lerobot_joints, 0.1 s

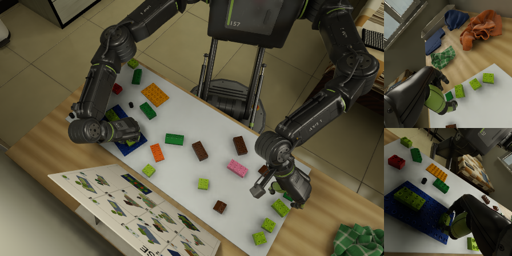R joints 79 35 -80 39 108 -112 -133, 513 -329 41, 1 1 -100, -77 64 0, 14, tips 15 26 124, 15 67 125, 7 45 63, -10 43 57, -22 41 51. L joints 99 12 -108 57 72 -95 111, 634 178 117, -1 0 -100, -38 -93 0, 32, tips 15 -14 124, 15 -79 125, 6 -44 75, -10 -40 66, -22 -39 59. Torso joints 312. Base. Camera 863 -64 877, -46 -7 -89, -20 98 3
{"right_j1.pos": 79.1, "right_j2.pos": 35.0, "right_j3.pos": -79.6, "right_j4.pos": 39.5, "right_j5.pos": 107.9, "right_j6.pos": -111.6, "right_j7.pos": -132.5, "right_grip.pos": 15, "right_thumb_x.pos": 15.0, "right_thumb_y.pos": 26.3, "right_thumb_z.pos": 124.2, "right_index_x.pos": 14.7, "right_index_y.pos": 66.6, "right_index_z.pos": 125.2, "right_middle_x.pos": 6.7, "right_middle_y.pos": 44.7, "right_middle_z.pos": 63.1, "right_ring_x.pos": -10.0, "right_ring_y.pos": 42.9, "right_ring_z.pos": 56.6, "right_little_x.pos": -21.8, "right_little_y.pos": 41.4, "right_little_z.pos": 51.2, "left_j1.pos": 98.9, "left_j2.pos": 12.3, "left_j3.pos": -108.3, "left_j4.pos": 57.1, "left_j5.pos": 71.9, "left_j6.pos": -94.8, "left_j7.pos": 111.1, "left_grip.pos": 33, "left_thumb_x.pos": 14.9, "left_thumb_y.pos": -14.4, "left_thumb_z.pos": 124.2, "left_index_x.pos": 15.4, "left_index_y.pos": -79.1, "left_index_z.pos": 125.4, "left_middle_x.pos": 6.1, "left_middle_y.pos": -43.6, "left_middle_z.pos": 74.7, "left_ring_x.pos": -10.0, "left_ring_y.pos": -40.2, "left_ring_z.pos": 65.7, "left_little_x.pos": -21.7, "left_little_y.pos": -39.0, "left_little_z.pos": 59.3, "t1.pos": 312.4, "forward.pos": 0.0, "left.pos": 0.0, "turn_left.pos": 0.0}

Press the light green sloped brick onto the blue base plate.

{"right_j1.pos": 78.7, "right_j2.pos": 34.5, "right_j3.pos": -79.7, "right_j4.pos": 38.5, "right_j5.pos": 107.6, "right_j6.pos": -111.3, "right_j7.pos": -133.2, "right_grip.pos": 0, "right_thumb_x.pos": 19.0, "right_thumb_y.pos": 61.8, "right_thumb_z.pos": 109.3, "right_index_x.pos": 21.7, "right_index_y.pos": 31.6, "right_index_z.pos": 109.2, "right_middle_x.pos": 6.6, "right_middle_y.pos": 44.5, "right_middle_z.pos": 63.5, "right_ring_x.pos": -10.4, "right_ring_y.pos": 42.5, "right_ring_z.pos": 56.0, "right_little_x.pos": -21.1, "right_little_y.pos": 40.6, "right_little_z.pos": 52.0, "left_j1.pos": 98.9, "left_j2.pos": 12.2, "left_j3.pos": -108.3, "left_j4.pos": 56.9, "left_j5.pos": 71.9, "left_j6.pos": -94.8, "left_j7.pos": 111.0, "left_grip.pos": 33, "left_thumb_x.pos": 15.1, "left_thumb_y.pos": -14.6, "left_thumb_z.pos": 124.4, "left_index_x.pos": 15.4, "left_index_y.pos": -79.3, "left_index_z.pos": 125.4, "left_middle_x.pos": 6.1, "left_middle_y.pos": -43.6, "left_middle_z.pos": 74.8, "left_ring_x.pos": -10.1, "left_ring_y.pos": -40.3, "left_ring_z.pos": 65.6, "left_little_x.pos": -21.5, "left_little_y.pos": -39.0, "left_little_z.pos": 59.2, "t1.pos": 312.3, "forward.pos": 0.0, "left.pos": 0.0, "turn_left.pos": 0.0}
